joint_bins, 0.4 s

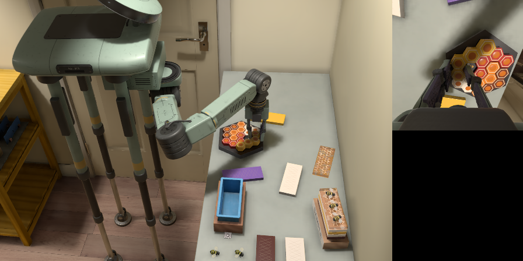R joints 83 102 -73 128 -70 96 -41, 568 -103 56, 0 0 -100, -100 3 0, 30. Torso joints 588. Base. Camera 506 -1365 1242, -9 73 -68, 100 7 -6

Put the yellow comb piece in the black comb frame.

128 126 124 130 124 125 128 52 128 128 128 128
